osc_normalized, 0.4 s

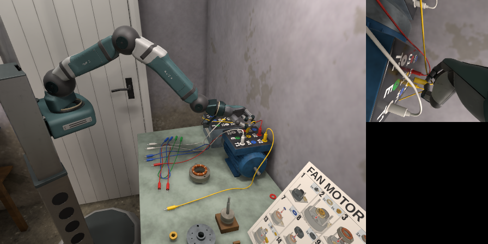R 580 -584 212, 8 -90 -42, 99 4 12, 0, tips 16 39 105, 20 52 108, 6 45 62. Base. Camera -112 -967 657, 56 67 -49, 75 -66 -3

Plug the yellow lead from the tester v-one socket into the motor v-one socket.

[-0.004, 0.004, -0.074, 0.019, -0.017, -0.010, 1.00, 0.000, 0.000, 0.000, 0.000, 0.000, 0.000, 0.000, 0.000, 0.000, 0.000, 0.000, 0.000]
